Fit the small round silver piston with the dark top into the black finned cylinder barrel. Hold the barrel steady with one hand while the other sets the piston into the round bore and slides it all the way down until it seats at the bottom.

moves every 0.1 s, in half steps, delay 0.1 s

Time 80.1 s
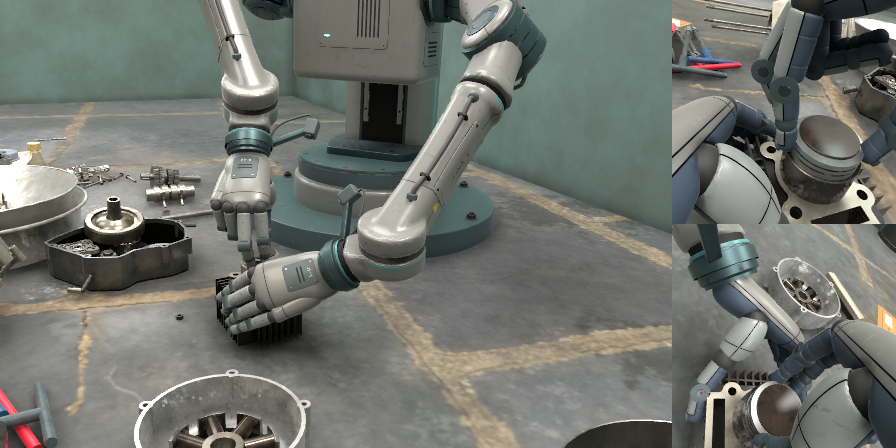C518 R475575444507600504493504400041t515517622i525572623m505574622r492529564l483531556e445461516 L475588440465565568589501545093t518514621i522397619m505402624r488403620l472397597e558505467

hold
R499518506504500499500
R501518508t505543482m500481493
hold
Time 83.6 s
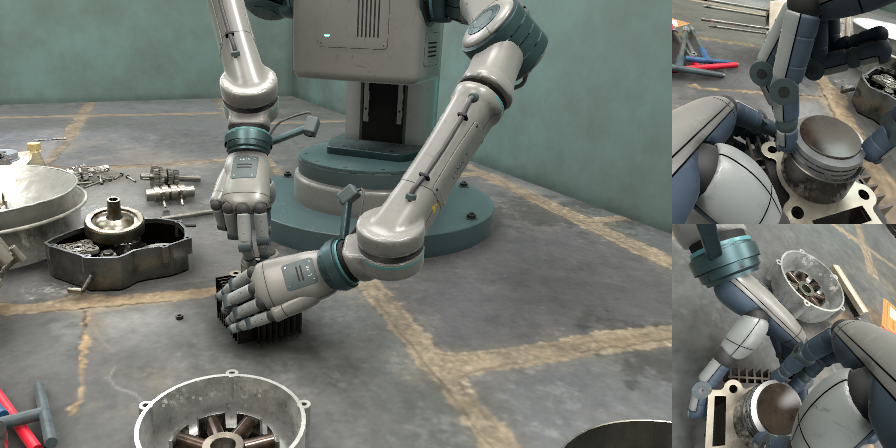C518 R474575445506599508492508401042t515518622i525573623m506575622r492529564l483531556e449459515 L475588441465565568589501545093t519514621i523398619m505403624r488403620l472397597e558505467

R501510506498500500500
R502512502
R502512500498498500500
R502514500498498500500
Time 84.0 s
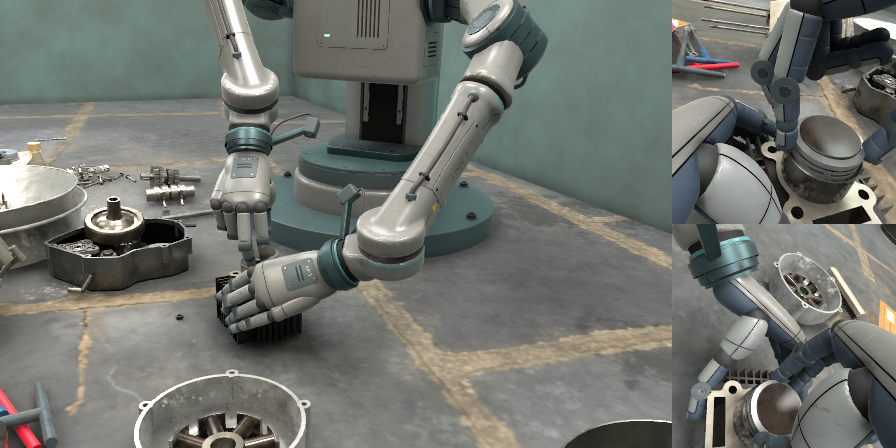C518 R474575445506600505492506400042t515518622i525573623m506575622r492529564l483531556e447459516 L475588440465565567589501545093t519514621i523398619m505403624r488403620l472397597e558505467

R502518500498500500500
R500520500
R500520502500500500500
R500522502t504542483m499480494 Lt493468502r501504501
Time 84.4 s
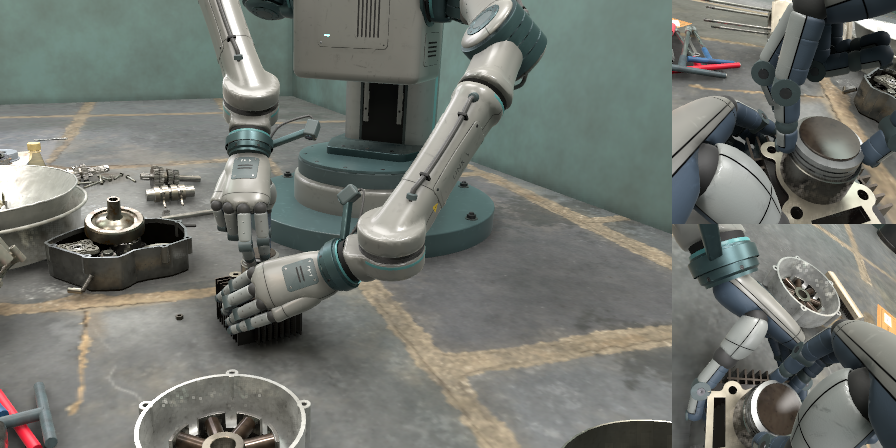C518 R474575444506600503492504400041t515517622i525573623m506575622r492529564l483531556e445461516 L475588440465565567589501546093t519514621i523398619m505403624r488403620l472397597e558505467

hold
hold
R500510502t503532490i497482496m500484495r500500499
R499504504t501512498i499494499m500495499
R499500504t500499500i500501500m500501500r499500500
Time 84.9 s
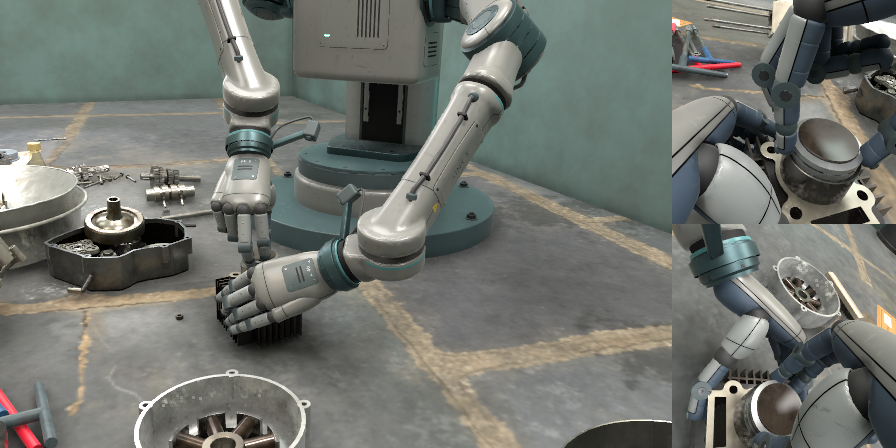C518 R475575444506600503492504400042t515517622i525573623m506575622r492529564l483531556e445461516 L475588440465565568589500546093t518514621i523398619m505402624r488402620l472397597e558505467

R500494502500500500500t500497500i500503500m500503500r499500500
R498480500498506500500t500495500i500504500m500504500r500500499
R497466495494512501500t500484499i499516499m500517500r500501505l500500506
R493464491492522503500t500477499i499525496m500527500r500501506l500500505
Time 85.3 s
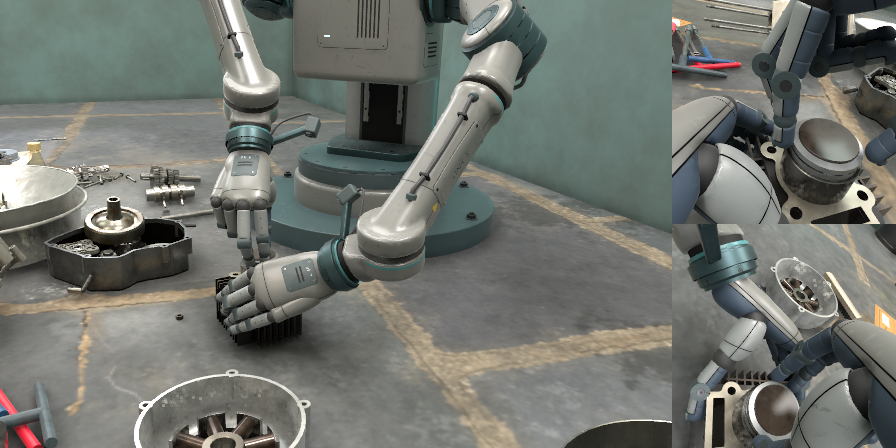C518 R474573444506600503491503400049t515514622i525577623m506579622r492529564l483531556e445459516 L475588440465565568589500546093t518514621i523398619m505402624r488402620l472397597e558505467

R490470486490530503500t500479499i499523495m500522500l500501509
R486478484487532504500t500488500i499513497r499500506l500500504
R485484480485534504500t500496500r499500505l500500506
R485490478485534504500r499500504l500500505
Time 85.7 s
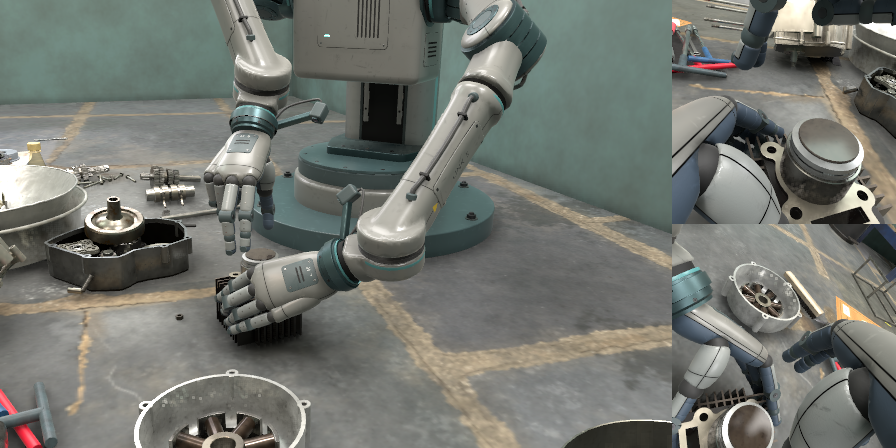C518 R472566441504600493471494404093t515490621i524603619m506604623r492530572l483531564e446456518 L475588440465565568589500546093t518514621i523398619m505402624r488402620l472397597e558505467

R483494475487534504500r500501503
R483502475487532504500r500501502
R485508478488528502500r500501501l500501502
R488516482492520503500
